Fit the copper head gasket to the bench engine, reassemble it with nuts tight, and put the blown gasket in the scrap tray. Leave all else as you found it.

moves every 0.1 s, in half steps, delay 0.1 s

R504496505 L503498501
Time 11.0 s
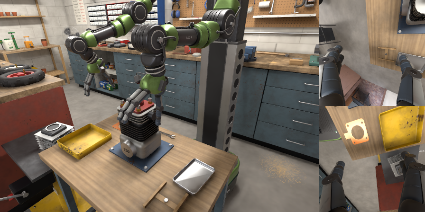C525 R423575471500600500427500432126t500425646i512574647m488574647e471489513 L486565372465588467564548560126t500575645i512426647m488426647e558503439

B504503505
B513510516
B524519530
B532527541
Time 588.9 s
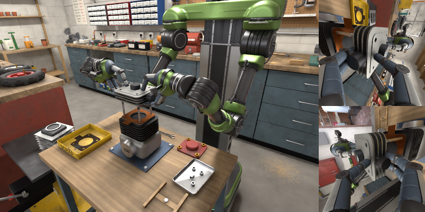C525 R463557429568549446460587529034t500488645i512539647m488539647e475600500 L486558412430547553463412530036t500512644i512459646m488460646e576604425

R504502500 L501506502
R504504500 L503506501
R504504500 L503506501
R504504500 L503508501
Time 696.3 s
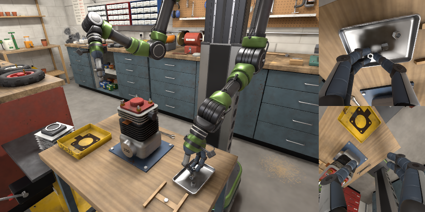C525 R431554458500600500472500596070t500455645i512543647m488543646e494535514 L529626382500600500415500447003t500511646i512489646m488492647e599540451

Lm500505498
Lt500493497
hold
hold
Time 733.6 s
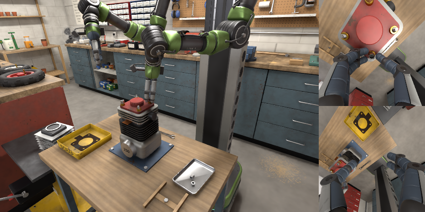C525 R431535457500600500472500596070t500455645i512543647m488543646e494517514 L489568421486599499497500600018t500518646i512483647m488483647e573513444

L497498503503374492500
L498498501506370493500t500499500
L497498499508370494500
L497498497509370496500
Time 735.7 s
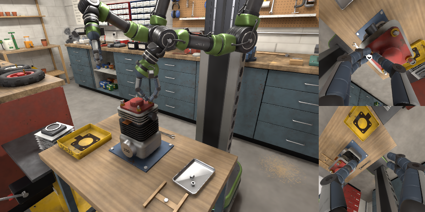C525 R431535458500600500472500596070t500455645i512543647m488543646e494517514 L488567420499600499401499485004t500509646i512490647m488485647e586519454

L502500506490626502500t500489494i500509496m500512496
L504498505490636506500
L506498504492638508500t500489495i500505498
L507496501493638509500i500503499m500511496
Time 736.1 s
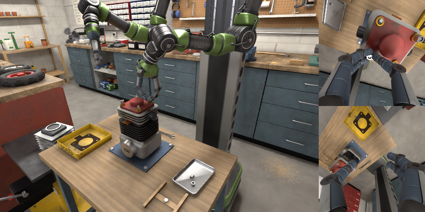C525 R431536458500600500472500596070t500455645i512543647m488543646e494517514 L488568421498600494410501545000t500508645i512494645m488487647e584518452

L508498499495638509500i500501500
L509498496496638510500
L508498494498640510500
L508496492499620509500
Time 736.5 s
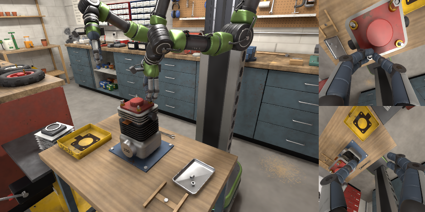C525 R431535458500600500472500596070t500455645i512543647m488543646e494517514 L489567422489599495467501594000t500508645i512496644m488487647e578515447

L506496493500580506500
Li500499500
hold
hold
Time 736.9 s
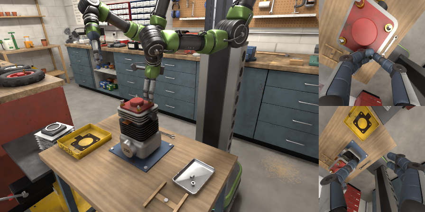C525 R431536458500600500472500596070t500455645i512543647m488543646e494517514 L489567422484599503519501598000t500509645i512496644m488488646e572512443

hold
L502498495499496498500t500490495i500499501m500508497
L502498495499492498500t500496498m500503499
L502498495499482498500t500501500i500499500m500499500
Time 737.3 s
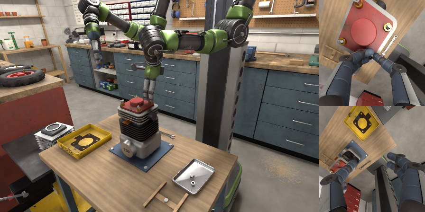C525 R431535458500600500472500596070t500455645i512543647m488543646e494517514 L489567422484599503520501598000t500510645i512496644m488488646e571512443

L503498497499468498500t500502500i500497500m500498500
L501500497500436496500t500502500i500495500m500497500
L501500502501404493500t500502499i500494500m500496500
L497498503503382492500t500505499i500491501m500495500
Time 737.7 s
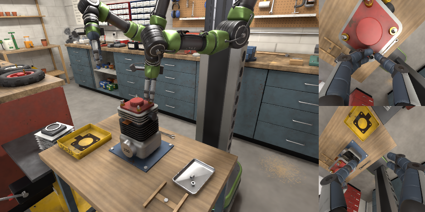C525 R431536458500600500472500596070t500455645i512543647m488543646e494517514 L489567421486599499498501600008t500514646i512493644m488485646e573513444

L497498503505372491500t500505499i500491502m500498500
L498498501506370493500t500504500
L497498499508370494500t500501500i500496501
L499498498509370496500i500498501
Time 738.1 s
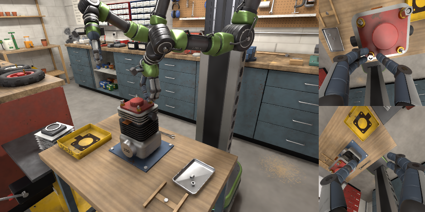C525 R431535458500600500472500596070t500455645i512543647m488543646e494517514 L488567421494600494433501574018t500519645i512485646m488482646e580516449

L499498498510378498500
L499498498506412500500
L497496497503450501500t500501501
hold
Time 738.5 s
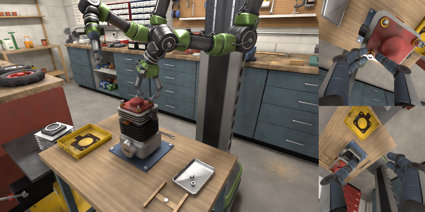C525 R431535458500600500472500596070t500455645i512543647m488543646e494517514 L488567421499600497402500522016t500516644i512483647m488483646e585518453

Lt500504502
Lt500505502
Lt500506502
Lt500507502
L504502498502484499500t500498501i500505500m500505500
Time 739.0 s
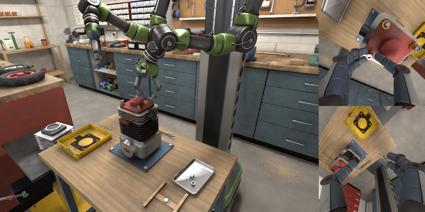C525 R431535458500600500472500596070t500455645i512543647m488543646e494517514 L488567421499600497401499517015t500515645i512483647m488483646e585519453

L503504497504446500500t500497501
L503504497506428500500i500505500m500502500
L504502498504442500500t500496500i500505500m500498500
L503498501t500496500i500505500
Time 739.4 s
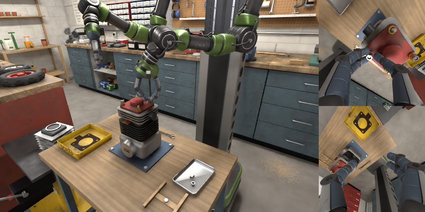C525 R431536458500600500472500596070t500455645i512543647m488543646e494517514 L488568420500600499400500490008t500512645i512488647m488485647e586519454

L503498501500494500500t500495500i500505500
L503498503498522501500t500495500i500506500
L502498506496564500500t500499499i500502499m500503499
L504500505491602499500t500496497i500503498m500507498
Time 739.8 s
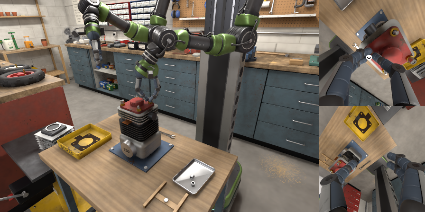C525 R431535458500600500472500596070t500455645i512543647m488543646e494517514 L488567420500600499401499489003t500508646i512493647m488483647e586519454

L505500507490626502500
L505498507489634505500t500493497i500503498
L507498506492636506500t500492496i500503498
L508498503492638508500t500491496i500504498m500506498
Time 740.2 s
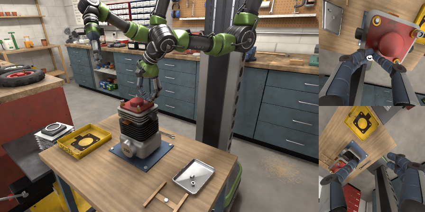C525 R431536458500600500472500596070t500455645i512543647m488543646e494517514 L488568421497600494415501553001t500509645i512496645m488485646e584518452

L512498502495638509500t500490496m500507498
L510498498498638510500t500489495i500504499m500508497
L511498495499638509500t500488494
L510498494501618508500
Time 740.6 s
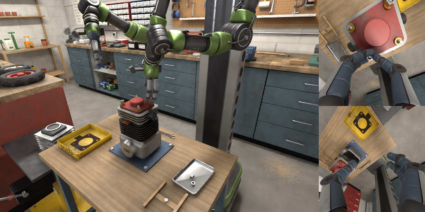C525 R431535458500600500472500596070t500455645i512543647m488543646e494517514 L488568422488599496476501597000t500508645i512498644m488486646e578515447

L508498494500578506500t500488495
L506498493501538502500
L506498493
hold
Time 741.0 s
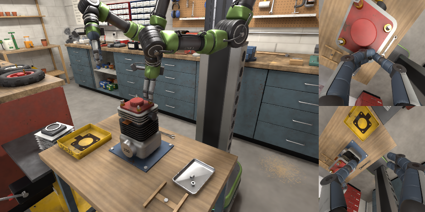C525 R431536458500600500472500596070t500455645i512543647m488543646e494517514 L489568422484599503520500598000t500509645i512499644m488486646e572512443

Lt500488494
Lt500490495m500505498
L504498494497496499500t500496498i500501499m500502499
L504498494497492499500t500501500i500499500m500499500
L504500494499482498500t500502500i500498500m500498500
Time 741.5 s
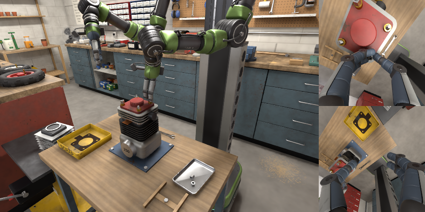C525 R431535458500600500472500596070t500455645i512543647m488543646e494517514 L489568422484599503520500598000t500510645i512499644m488486646e571512443

L505500496499470498500t500502500i500496501m500496500
L502500499500438494500t500503499i500495500m500495500
L501500502499408492500t500506500i500486502m500495501
L499498503502384490500t500506500i500483503m500498501
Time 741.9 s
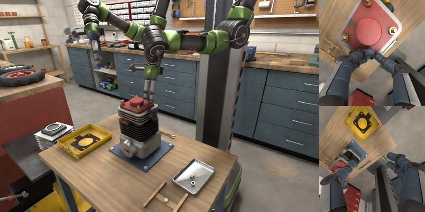C525 R431536458500600500472500596070t500455645i512543647m488543646e494517514 L489568421486599500500500600009t500514645i512495644m488482646e573513444

L499498503503372492500t500504500m500501500
L498498501506370493500t500501500i500495501m500502500
L497498499507370495500
L497498497509370496500i500501500
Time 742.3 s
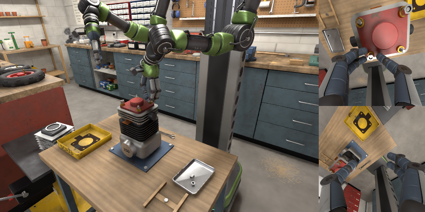C525 R431535458500600500472500596070t500455645i512543647m488543646e494517514 L488568421494600494435501576020t500519645i512481646m488482646e580516449

L498498496510374498500i500501500
L499496498507406501500
L497496499503446503500
hold
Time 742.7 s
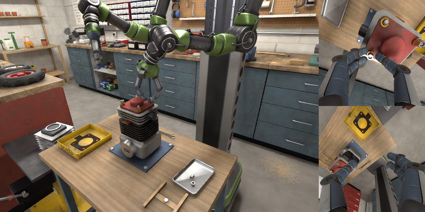C525 R431535458500600500472500596070t500455645i512543647m488543646e494517514 L488568421499600497402500522017t500516645i512482646m488482646e585518453

Lt500504501
hold
Lt500506501
Lt500507502
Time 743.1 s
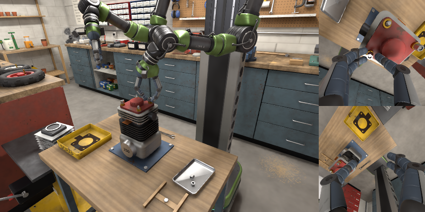C525 R431535458500600500472500596070t500455645i512543647m488543646e494517514 L488568421499600497401500517016t500515644i512482646m488482646e585519453

hold
L500494496500488500500t500499501i500505500m500505500
L500494494504454500500t500497501
L501496493506428500500t500497501i500505500m500505500
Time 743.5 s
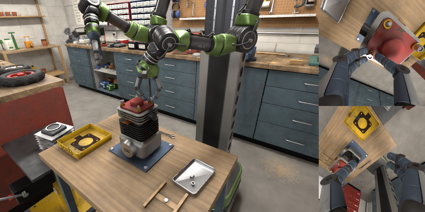C525 R431535458500600500472500596070t500455645i512543647m488543646e494517514 L488568421499600497401500514013t500514645i512484647m488484647e586519453

L500496496504436500500t500496500i500505500m500501500
L502498499503464501500t500496500i500505500m500501499
L503498501500490500500t500495500i500505500
L503500501498514501500t500495500i500505500m500502499
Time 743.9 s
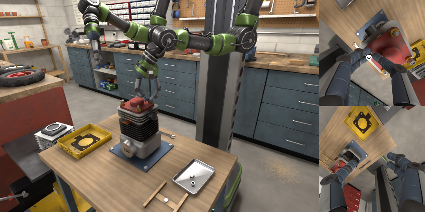C525 R431535458500600500472500596070t500455645i512543647m488543646e494517514 L488567420500600500401500483005t500509645i512490647m488483647e586519454

L503500503496556500500t500501500i500505500
L504500505491594499500t500497498i500502499m500505499
L504498505490622502500t500492495i500504497m500508497
L505498507489634505500t500486493i500507496m500510496
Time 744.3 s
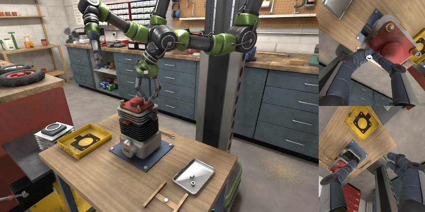C525 R431536458500600500472500596070t500455645i512543647m488543646e494517514 L488568420500600497401500514002t500509645i512495646m488485647e585519453

L506498504492638506500i500506497
L508496503492640508500i500503498
L511496500495638509500i500501499
L510496498496638510500
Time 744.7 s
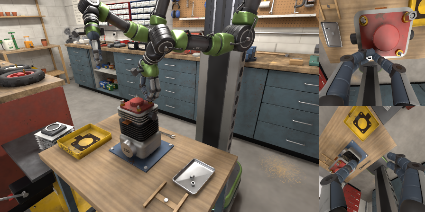C525 R431535458500600500472500596070t500455645i512543647m488543646e494517514 L488568422493600494439501579000t500508645i512498644m488486646e581517450

L510496494498638510500
L510496492499626509500
L507496491500588506500i500500501
hold
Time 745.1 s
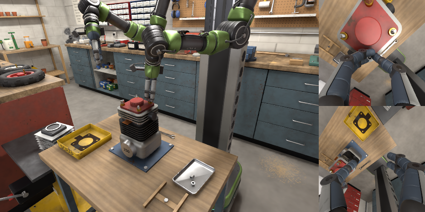C525 R431535458500600500472500596070t500455645i512543647m488543646e494517514 L489568422485599500508501600000t500508645i512499643m488487646e574513445

hold
hold
hold
L503498492499496498500t500487494i500502498m500508497
L503498492499492498500t500491495i500500499m500506498
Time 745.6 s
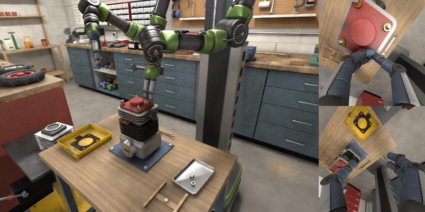C525 R431535458500600500472500596070t500455645i512543647m488543646e494517514 L489568422484599503521500598000t500508645i512499644m488487646e571512443

L503498492499482498500t500500498i500492501m500501499
L501498493498466496500t500508500i500485503m500496501
L500498496498434494500t500509501i500483504m500495501
L500498500499404492500t500508501i500486503m500495501
